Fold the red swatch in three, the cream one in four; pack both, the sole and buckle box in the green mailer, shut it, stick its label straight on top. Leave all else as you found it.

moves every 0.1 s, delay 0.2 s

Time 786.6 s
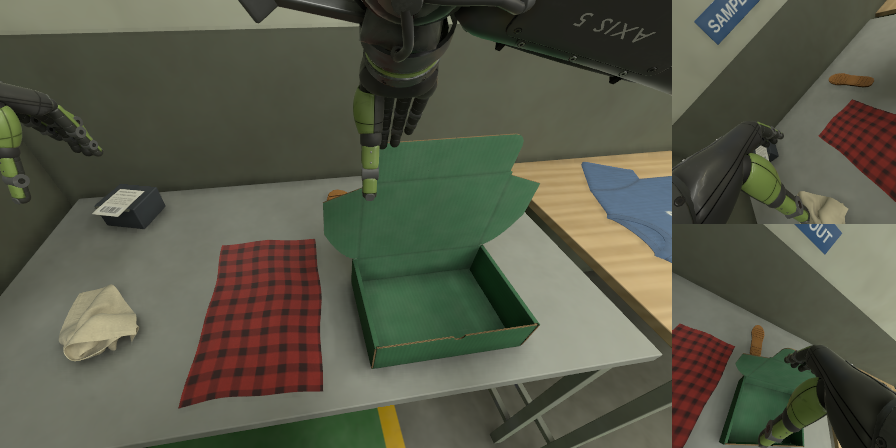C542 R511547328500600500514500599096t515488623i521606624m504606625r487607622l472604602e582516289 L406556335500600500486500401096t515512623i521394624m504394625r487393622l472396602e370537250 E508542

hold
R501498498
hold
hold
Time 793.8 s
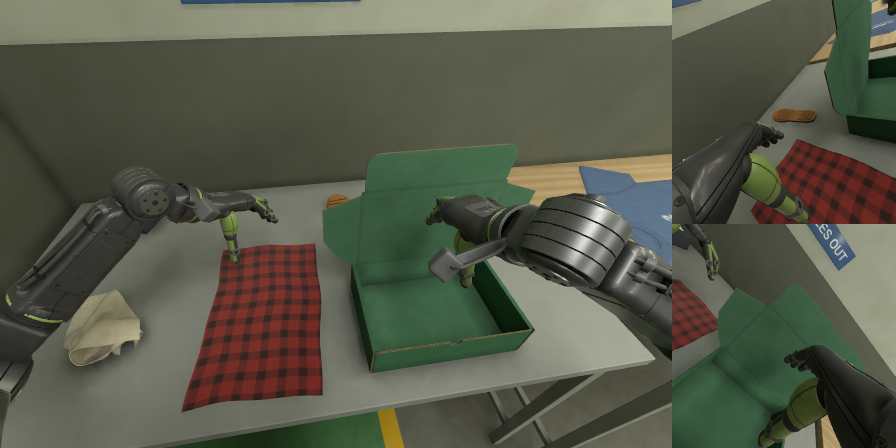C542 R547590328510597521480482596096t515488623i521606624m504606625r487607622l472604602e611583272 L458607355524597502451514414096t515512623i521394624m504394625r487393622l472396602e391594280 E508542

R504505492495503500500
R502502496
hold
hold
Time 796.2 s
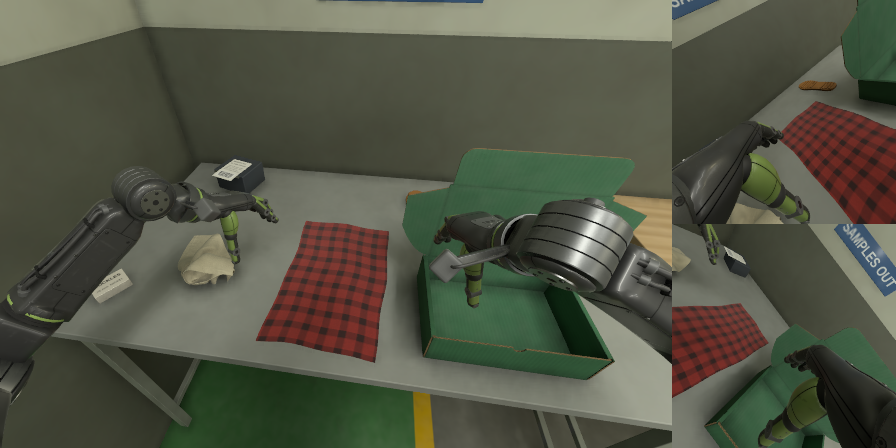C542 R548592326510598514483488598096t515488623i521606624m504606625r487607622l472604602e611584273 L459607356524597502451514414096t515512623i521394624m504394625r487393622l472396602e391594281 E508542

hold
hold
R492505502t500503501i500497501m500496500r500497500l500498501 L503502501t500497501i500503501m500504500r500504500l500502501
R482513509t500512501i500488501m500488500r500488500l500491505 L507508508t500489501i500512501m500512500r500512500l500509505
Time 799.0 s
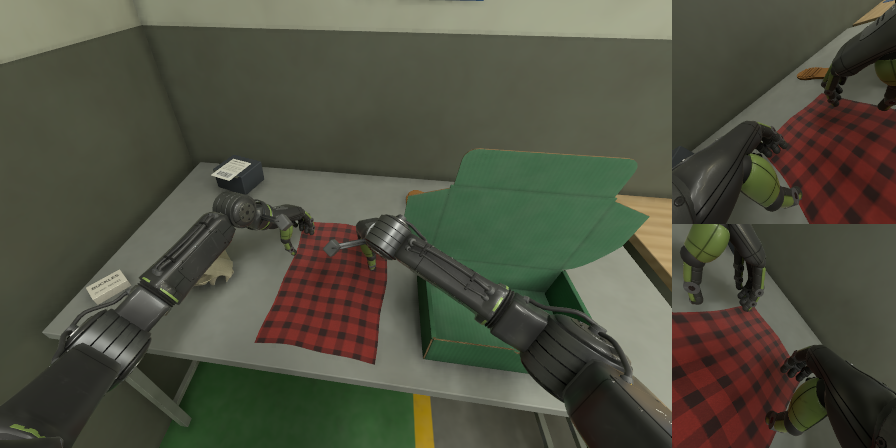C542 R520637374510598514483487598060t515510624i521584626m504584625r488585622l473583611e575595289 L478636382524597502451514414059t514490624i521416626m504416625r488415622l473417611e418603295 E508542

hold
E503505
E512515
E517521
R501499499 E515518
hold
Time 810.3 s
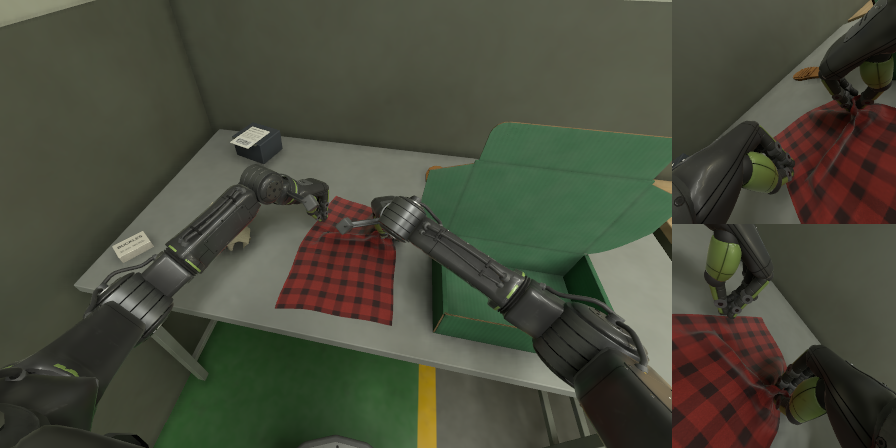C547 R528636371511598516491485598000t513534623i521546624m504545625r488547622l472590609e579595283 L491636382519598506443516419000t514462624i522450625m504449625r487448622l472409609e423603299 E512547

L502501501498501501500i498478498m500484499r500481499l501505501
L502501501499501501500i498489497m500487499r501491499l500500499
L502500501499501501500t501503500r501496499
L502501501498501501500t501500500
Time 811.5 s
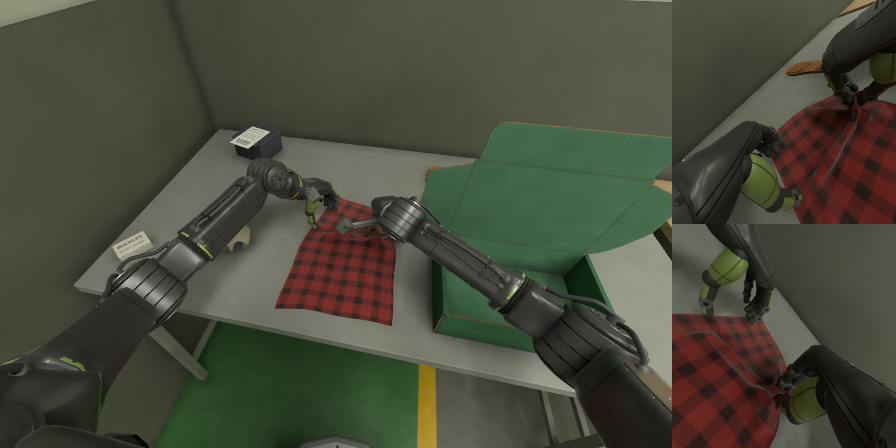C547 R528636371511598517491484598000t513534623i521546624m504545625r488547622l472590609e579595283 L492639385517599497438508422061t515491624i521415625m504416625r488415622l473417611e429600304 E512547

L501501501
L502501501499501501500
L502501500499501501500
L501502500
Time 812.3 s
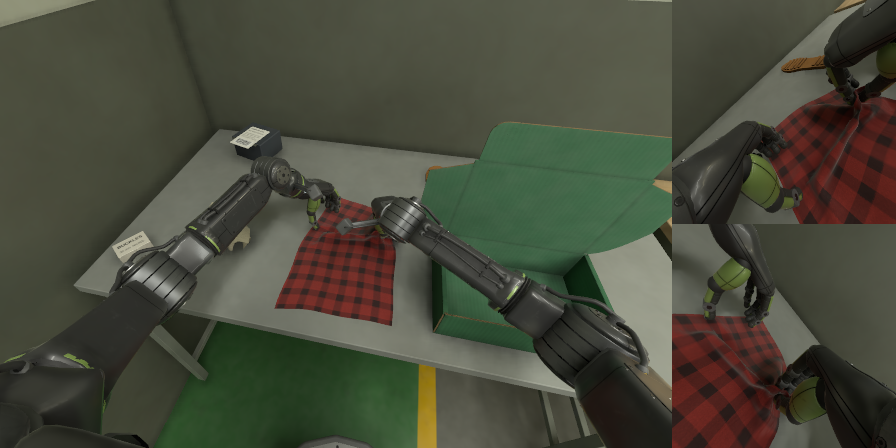C547 R528636371511598517491484598000t513534623i521546624m504545625r488547622l472590609e579595283 L493643386514599493436504423061t515491624i521415625m504416625r488415622l473417611e433598306 E512547

hold
hold
hold
Lt500494500i500505500m500505500r500505500l499497498
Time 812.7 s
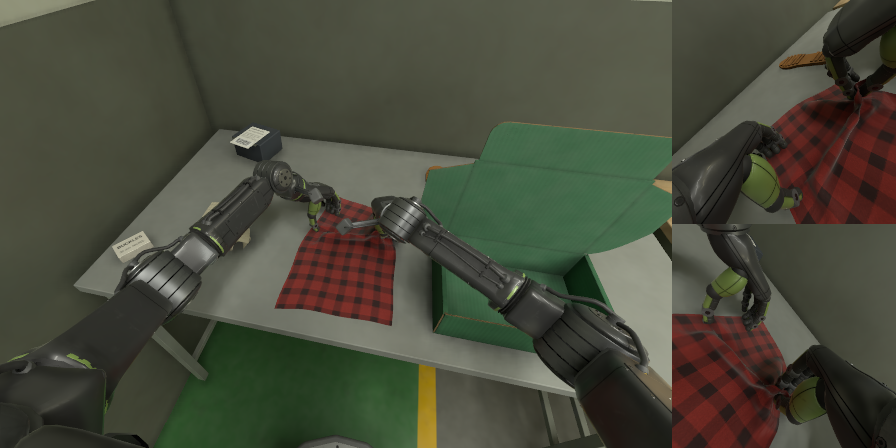C547 R528636371511598517491484598000t513534623i521546624m504545625r488547622l472590609e579595283 L493644386514599493436504423061t515491624i521415625m504416625r488415622l473417611e433598306 E512547

Ll499497498
Lt500494500i500505500m500505500r500505500l499497498
Lt500495500i500505500m500505500r500505500l499497498
Li500505500m500505500r500505500l499497498
Lt500496500i500505500m500505500r500505500l499493498
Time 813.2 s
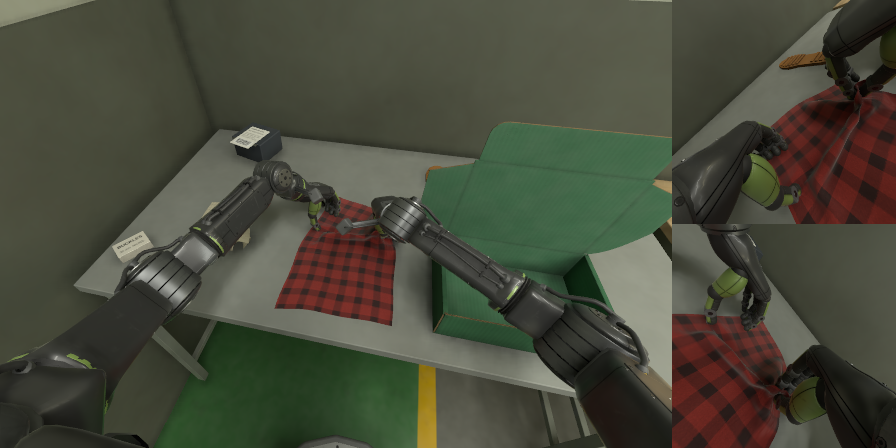C547 R528636371511598517491484598000t513534623i521546624m504545625r488547622l472590609e579595283 L493644386514599493436504423049t515485624i521421625m504421625r488420622l473417611e433598306 E512547

Lt500497500i500505500m500505500r500505500l499492498
Lt500497500i500505500m500505500r500505500
Lt500497500i500505500m500505500r500505500
Lt500497500i500505500m500505500r500505500
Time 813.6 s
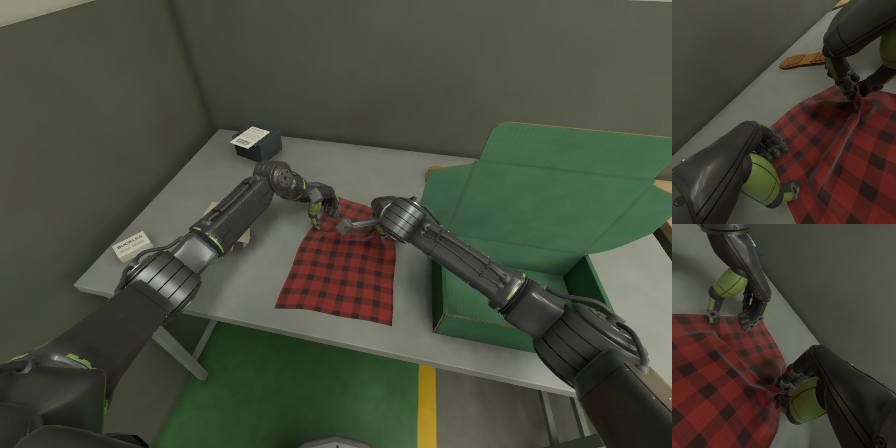C547 R528636371511598517491484598000t513534623i521546624m504545625r488547622l472590609e579595283 L493644386514599493436504423037t515480624i521428625m504428625r488428622l472411609e433598306 E512547

Lt500497500i500505500m500505500r500505500
Lt500497500i500505500m500505500r500505500
Lt500497500i500505500m500505500r500505500
Lt500500501i500505500m500505500r500505500
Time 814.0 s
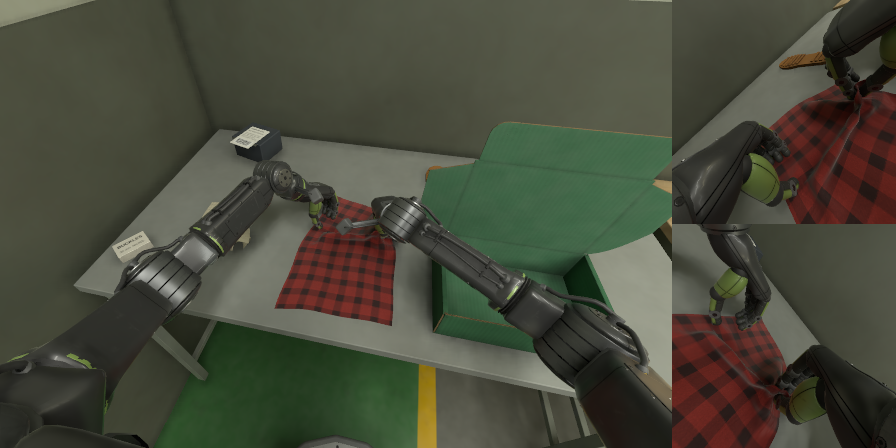C547 R528636371511598517491484598000t513534623i521546624m504545625r488547622l472590609e579595283 L493644386514599493436504423028t515477624i521434625m504435625r488434622l472410609e433598306 E512547

Lt500502500i500505500m500505500r500505500
Li500505500m500505500r500505500
Li500505500m500505500r500505500
Lt500501500i500506500m500505500r500505500
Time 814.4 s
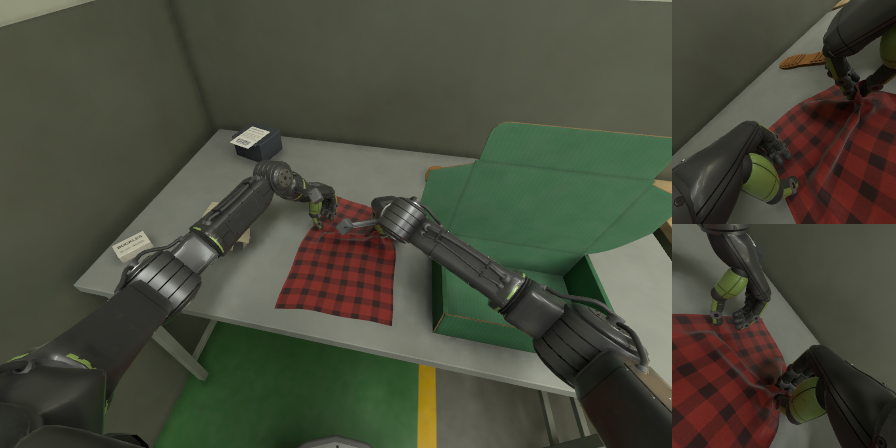C547 R528636371511598517491484598000t513534623i521546624m504545625r488547622l472590609e579595283 L493644386514599493436504423022t515478624i521440626m504441625r488440622l472410609e433598306 E512547

Li500506500m500505500r500506500
Li500506500m500506500r500506500
Lt500493499i500503499m500502499
Lt501479495i499509495m500504497l501501500
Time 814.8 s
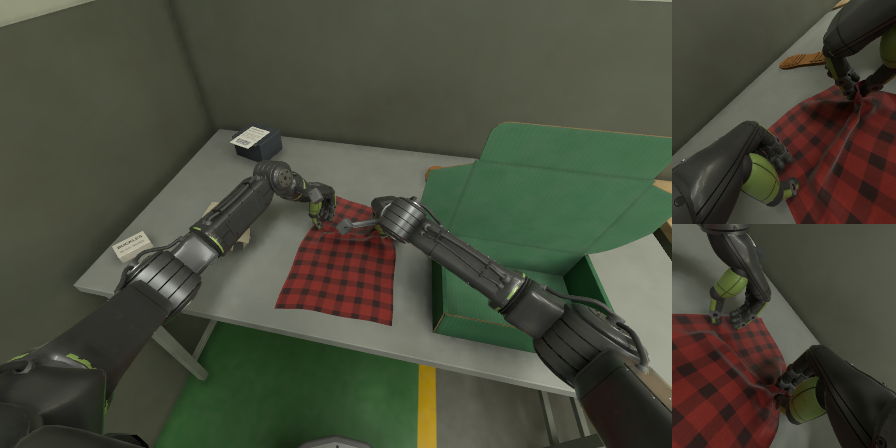C547 R528636371511598517491484598000t513534623i521546624m504545625r488547622l472590609e579595283 L493644386514599493436504423016t515478624i521447626m504447626r488447622l472410609e433598306 E512547

Lt500495500i500501500m500501500l501505500
Lt500499501
Lt500502503l500505500
Lt500498501l499505500
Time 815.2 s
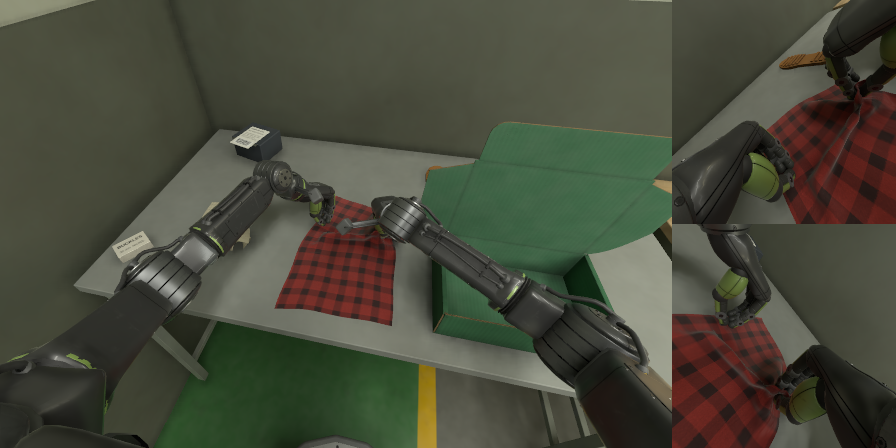C547 R528636371511598517491484598000t513534623i521546624m504545625r488547622l472590609e579595283 L493644386514599493436504423004t515469623i521450626m504450625r488449622l473414609e433598306 E512547

Lt500495500l500505500
Lt500494500l500505500
L501499499t500494500l500505500
L502499498t500495500l500505500
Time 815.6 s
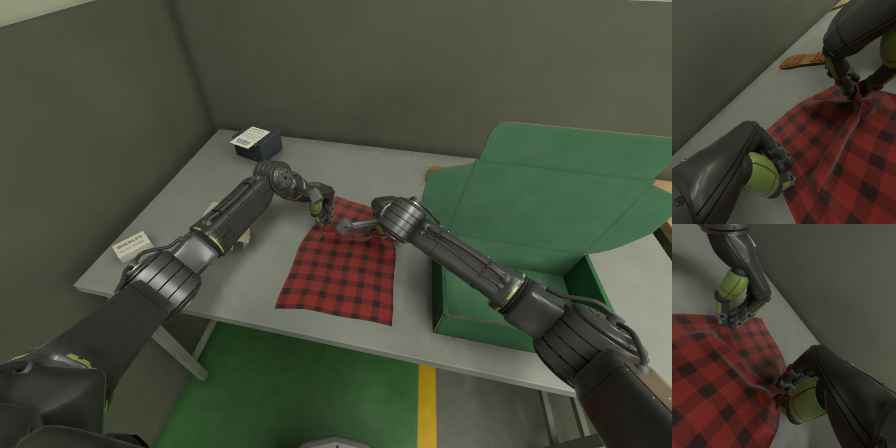C547 R528636371511598517491484598000t513534623i521546624m504545625r488547622l472590609e579595283 L493644386514599493436504423002t515466624i521449626m504449625r488449622l473420609e433598306 E512547

Lt500495500l500505500
L502499498t500495499i500501499l500506500
L502499498t502483493i499510496m500505498l500517500
L502499498t503472487i499516493m501508496l500520500
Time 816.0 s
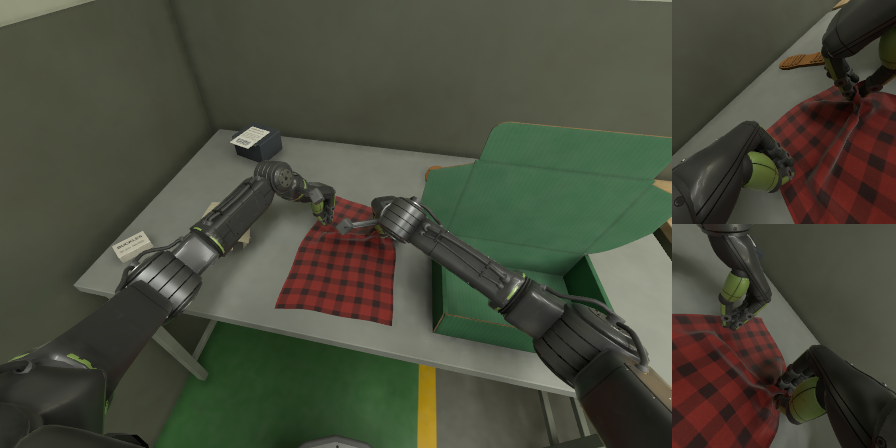C547 R528636371511598517491484598000t513534623i521546624m504545625r488547622l472590609e579595283 L494644386514599493436504423000t515460625i521449626m504449625r488449622l472427609e434599306 E512547

L502499498t503477489i499514494m501506497
L503499498t502487495i501510496m500502499
Lt501497498i503505498m499500500
L502499499t500502499i500502499m499499500
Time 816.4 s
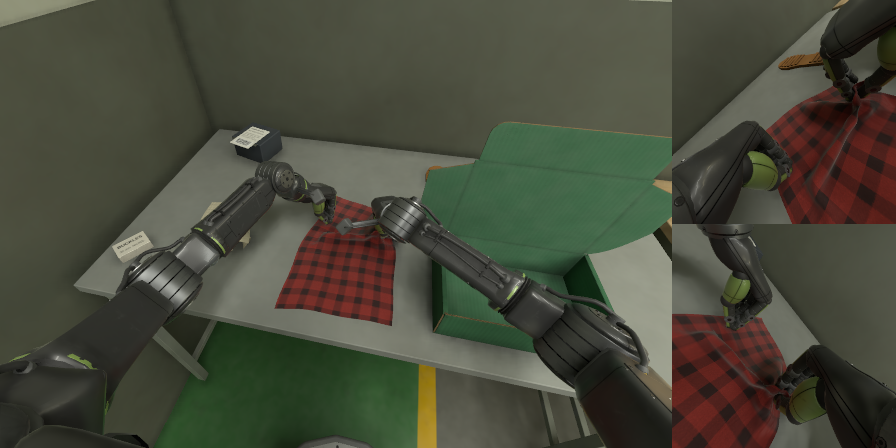C547 R528636371511598517491484598000t513534623i521546624m504545625r488547622l472590609e579595283 L495645386514599493436504423000t514456623i520448626m505452625r488449622l472446609e434599306 E512547

L502499499i500502499m500499500
L502499498
L502498498t500499500
L502499498
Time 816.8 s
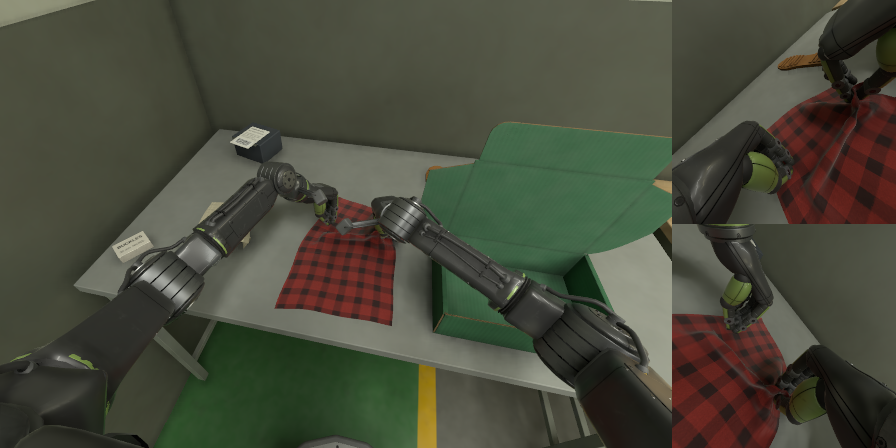C547 R528636371511598517491484598000t513534623i521546624m504545625r488547622l472590609e579595283 L495645386514599493436504423000t514459623i521449625m504451625r488449622l472447609e435599306 E512547

L502499498m500501500
L502499498t501498500
Li500502500
hold
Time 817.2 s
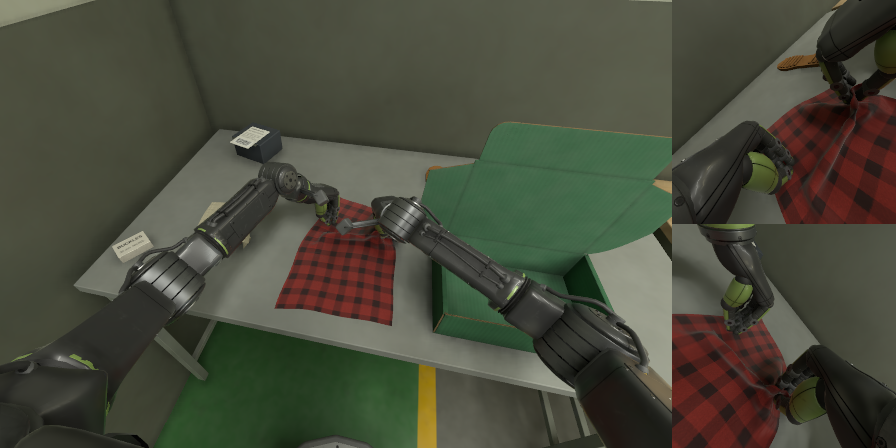C547 R528636371511598517491484598000t513534623i521546624m504545625r488547622l472590609e579595283 L496645386514599493436504423000t514459623i522449625m504451625r488449622l472447609e435599306 E512547

Li499503499
hold
Lt500497500
L501499499t501497500i500503499
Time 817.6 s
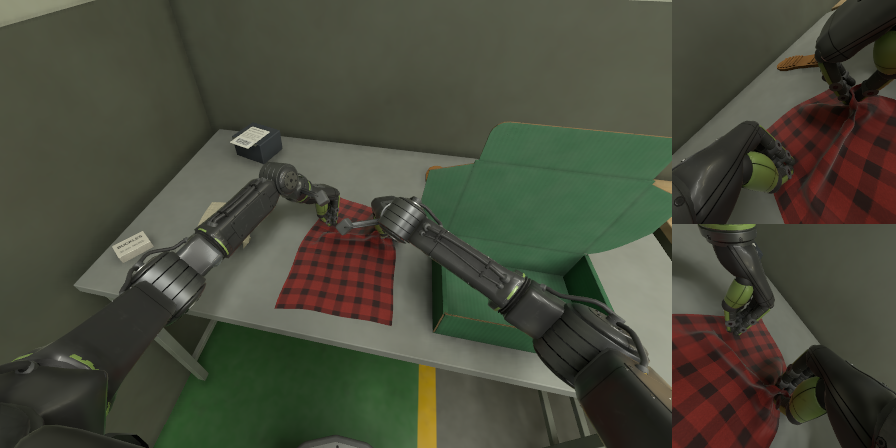C547 R528636371511598517491484598000t513534623i521546624m504545625r488547622l472590609e579595283 L496645385514599493436504423000t515459623i521449626m504451625r488449622l472447609e435599306 E512547

hold
Lt501497499
hold
L500497497
L500495496501500499500
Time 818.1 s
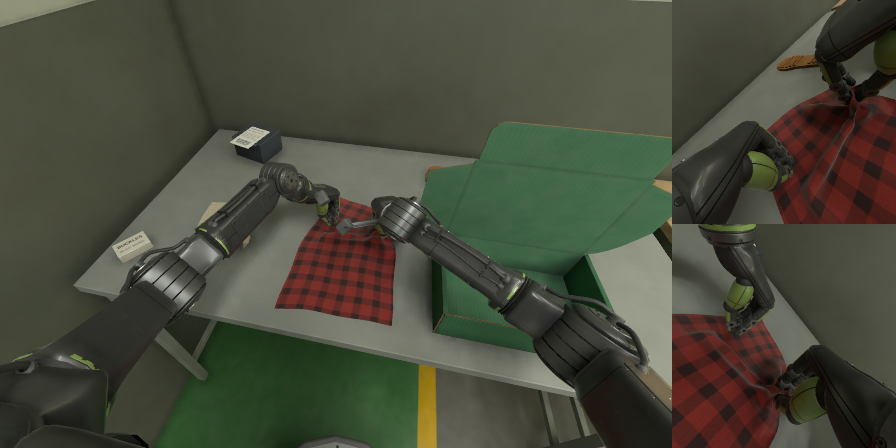C547 R528636371511598517491484598000t513534623i521546624m504545625r488547622l472590609e579595283 L497645385514599493436504423000t515458624i522449626m504451625r488449622l472447609e435599306 E512547

L499491494502500498500
L497487492504499497500
L497485491505499496500
L497485490505499496500
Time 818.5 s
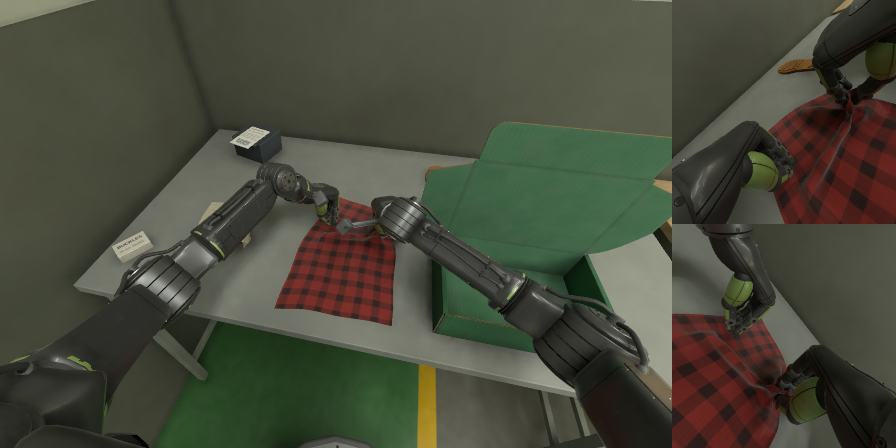C547 R528636371511598517491484598000t513534623i521546624m504545625r488547622l472590609e579595283 L496642384517598496437508423000t515458624i522449626m504451625r488449622l472447609e431601304 E512547

L498486492504499496500
L499490494503499497500
L500494496
hold
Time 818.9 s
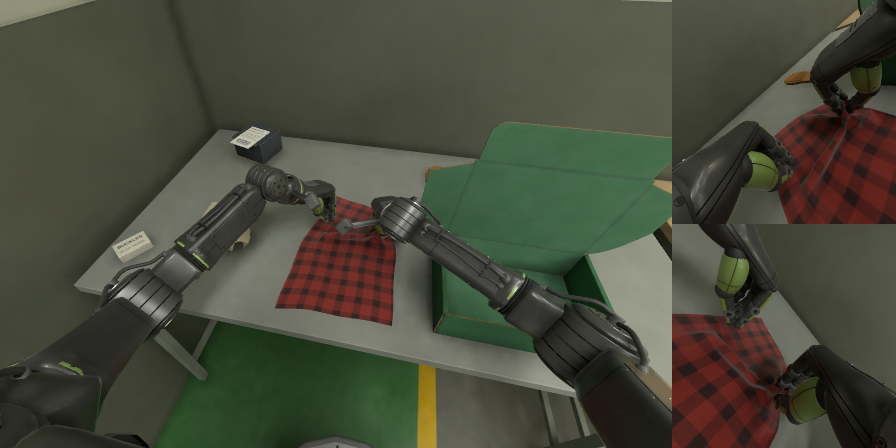C547 R528636371511598517491484598000t513534623i521546624m504545625r488547622l472590609e579595283 L495636381523597503438516423000t515458624i522449626m504451625r488449622l472447609e426603300 E512547

hold
hold
L501499499t500501500i499500500m500497500r499497500l499497501
L501500500t500513502i501487502m500489501r499490501l497488502
L500501501500500501500t500527501i501471501m500471501r499472501l499475502
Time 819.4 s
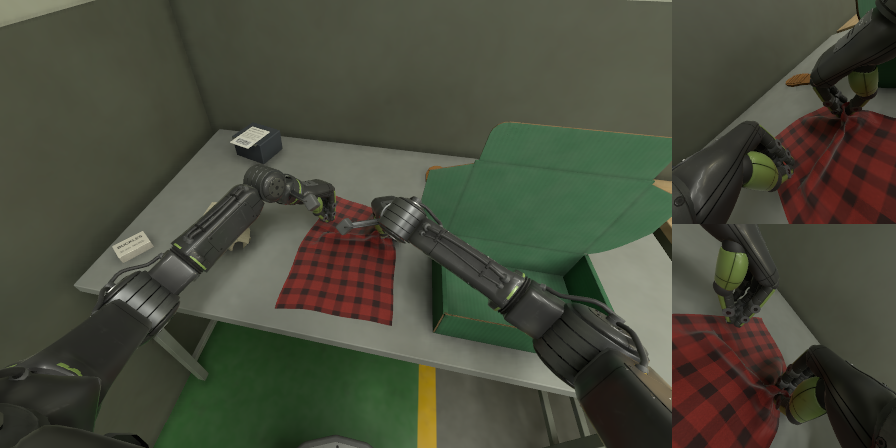C547 R528636371511598517491484598000t513534623i521546624m504545625r488547622l472590609e579595283 L495636381523597503439517423000t515459624i521448626m504450625r488448622l472446609e425603300 E512547

L500501501499501501500t500529500i500470499m500471500r500470500l501472500
L500501502498501501500l502481498
L499502502498500502500m500490499l502490498
L499502502
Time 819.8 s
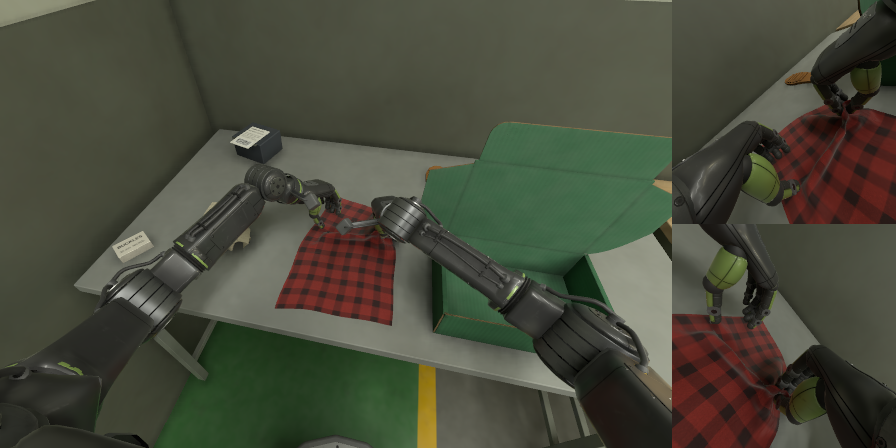C547 R528636371511598517491484598000t513534623i521546624m504545625r488547622l472590609e579595283 L495637382522598501438515423053t515487625i522419626m504420626r487418622l471417611e427602301 E512547

L500502502499500501500
L500501502499500501500
L500501502499500501500
L500501502499501501500
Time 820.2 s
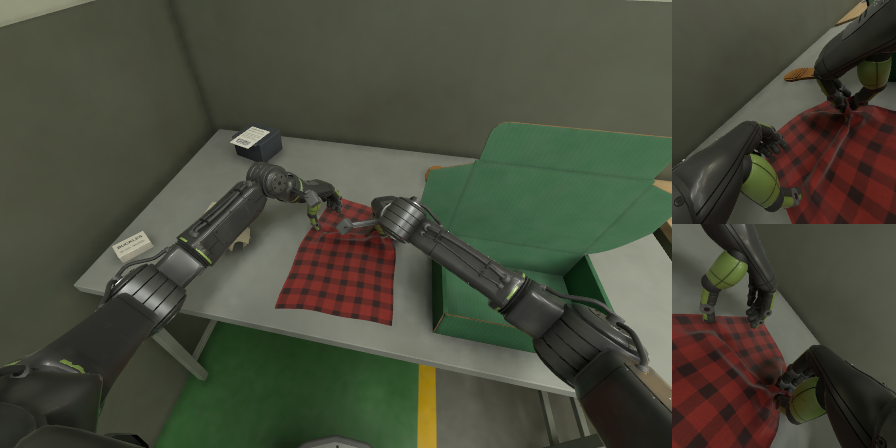C547 R528636371511598517491484598000t513534623i521546624m504545625r488547622l472590609e579595283 L494639383519598499438512423059t515490624i521416625m503416625r487415622l472413610e428601303 E512547

L499502502498501502500
L499502502
L500501502499500501500
L500501502499500501500
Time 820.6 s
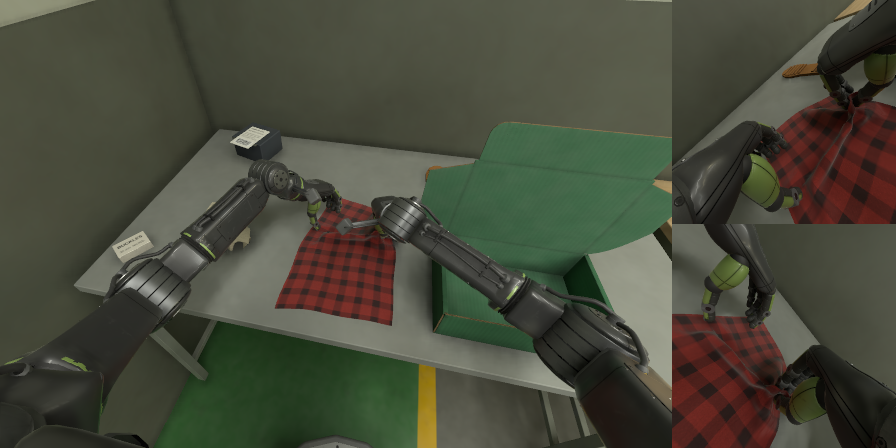C547 R528636371511598517491484598000t513534623i521546624m504545625r488547622l472590609e579595283 L494640385518598496437508423059t515490624i521416625m503416625r487415622l472413610e430600304 E512547

L499502502499500501500
L500502501499500501500
L500501501499500501500
L500501502499500501500
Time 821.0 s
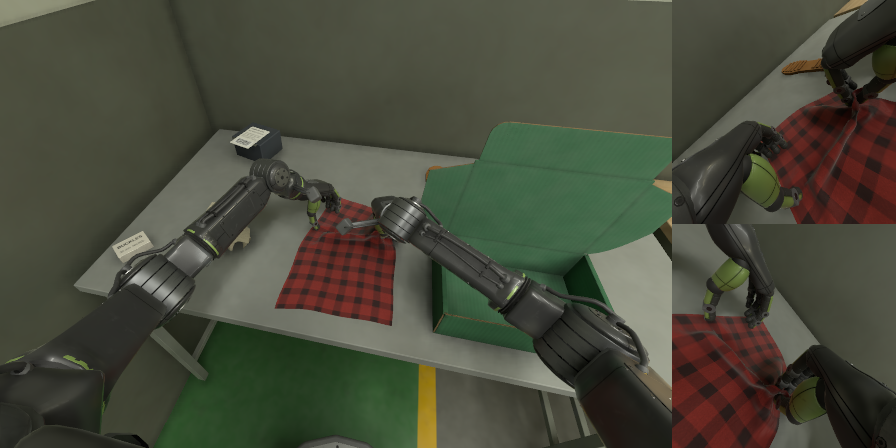C547 R528636371511598517491484598000t513534623i521546624m504545625r488547622l472590609e579595283 L493641386516599495436506423059t515490624i521416625m503416625r487415622l472413610e431599305 E512547

L499502501499500501500
L500505500499501501500
L500508501
L500507500500500501500
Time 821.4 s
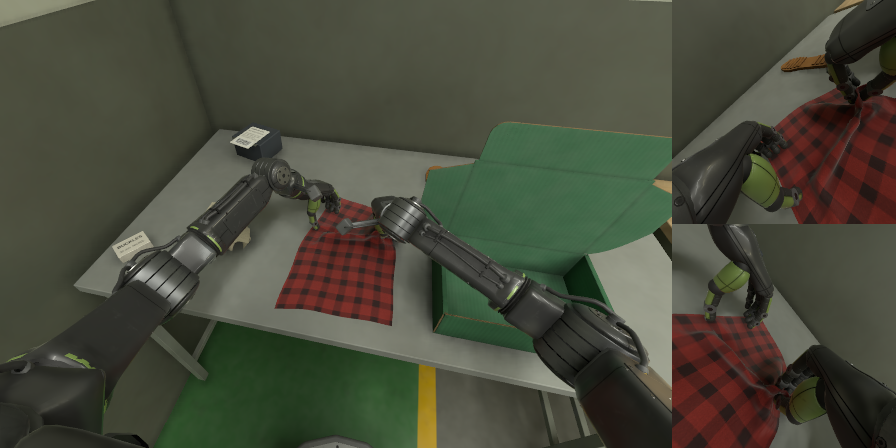C547 R528636371511598517491484598000t513534623i521546624m504545625r488547622l472590609e579595283 L493644387515599492436504424059t515490624i521416625m503416625r487415622l472413610e433598306 E512547

L500504499
L500502499
hold
hold
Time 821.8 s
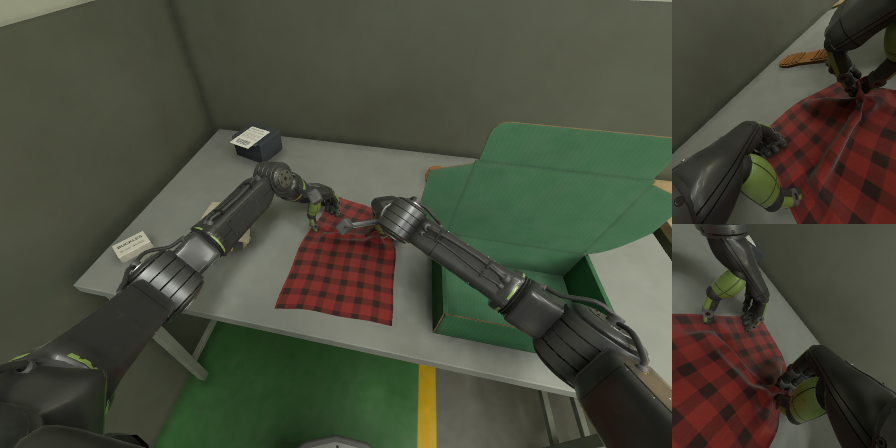C547 R528636371511598517491484598000t513534623i521546624m504545625r488547622l472590609e579595283 L493646387514599493436503423059t515491624i521416625m504416625r487415622l472413610e434598307 E512547

Lm501499500
hold
L500501498
hold
L500502498
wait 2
Lt500494500i500505500m500505500r500505499l500504500
L501502498
Li500505500r500505500
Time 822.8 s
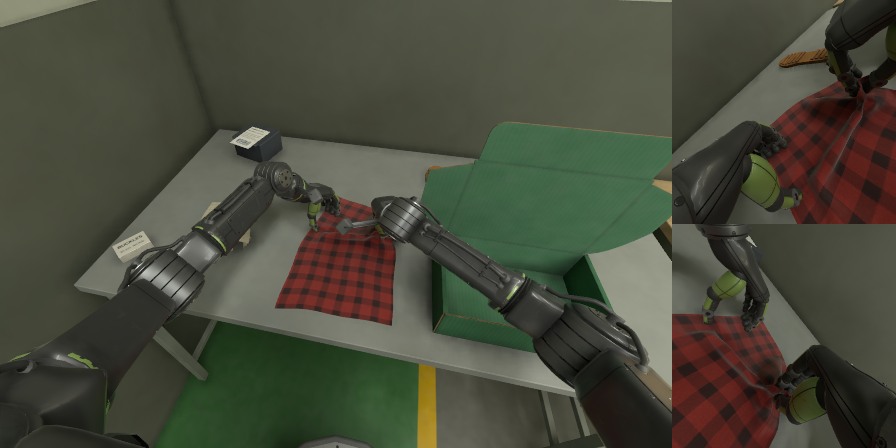C547 R528636371511598517491484598000t513534623i521546624m504545625r488547622l472590609e579596283 L493646387514599492436503423057t515490624i521419625m504418625r487418622l472416610e435598307 E512547

Lt500495500i500505500m500505500r500505500l500503499
Lt500495500i500505500m499505500r500505500l500503500
Li500505500r500505500l500504500
Lt500495500i500505500m500505500r500505500l500505500
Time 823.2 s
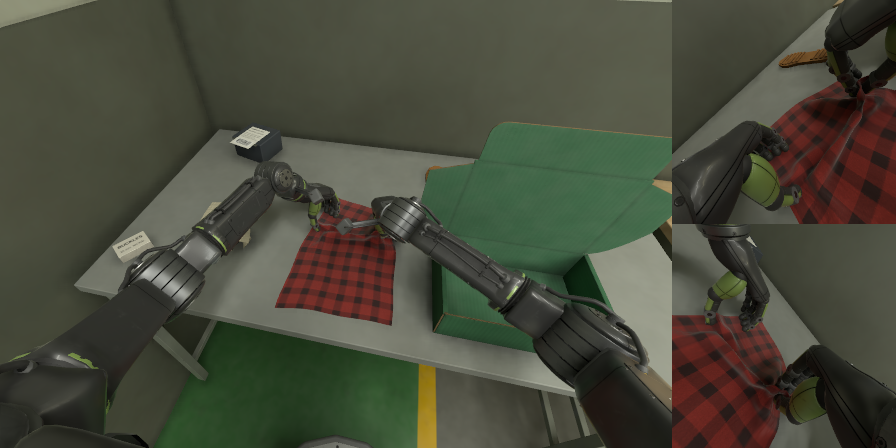C547 R528636371511598517491484598000t513534623i521546624m504545625r488547622l472590609e579595283 L493646387514599492436503423048t515487624i521425625m504423625r487424621l472420609e435598307 E512547

Lt500495500i500505500m500505500r500505500
Lt500495500i500505500m500505500r500505500l500504500
Lt499500500i500505500m500505500r500505500l500505500
Lt500501500i500505500m500505500r500505500l500505500
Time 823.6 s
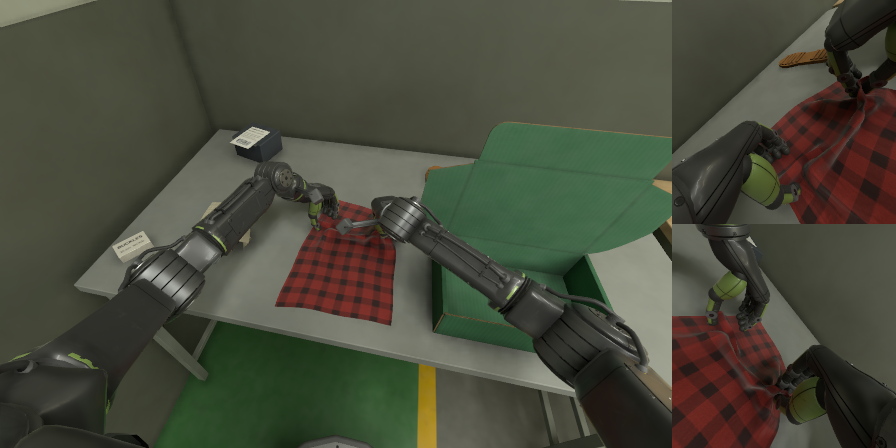C547 R528636371511598517491484598000t513534623i521546624m504545625r488547622l472590609e579595283 L493646387514599492436503423039t515484624i521431625m504429625r487430621l472425609e435598307 E512547

Li500505500m500505500r500505500l500505500
Li500506500m500505500r500505500l500505500
Li500506500m500505500r500505500l500505500
Li500506500m500505500r500505500l500505500
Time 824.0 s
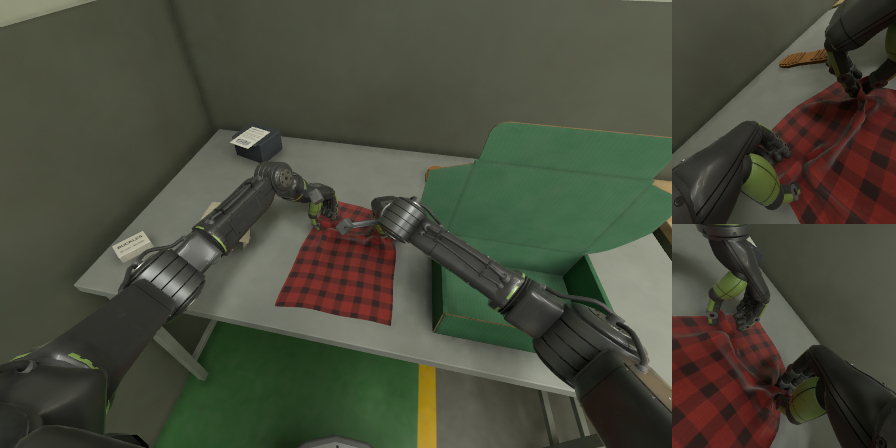C547 R528636371511598517491484598000t513534623i521546624m504545625r488547622l472590609e579595283 L493646387514599493436503423034t515485624i521438626m504434625r487437621l472432609e435598307 E512547

Li500506500m500505500r500505500l500506500
Li500506500m500505500r500505500l501506500
Li500506499m500505500r500505500l501506500
Li500506499m500504500r500505500l500506500
